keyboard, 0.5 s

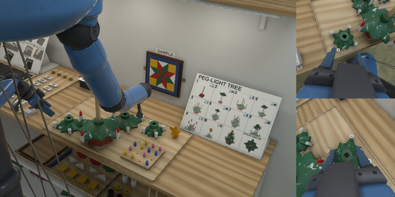R -80 883 1368, -39 74 55, 82 0 58, 62. L -435 848 1265, 52 81 28, 47 0 -88, 62. Base. Camera 989, 2 52 85, 100 -4 0

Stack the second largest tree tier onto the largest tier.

R> f7
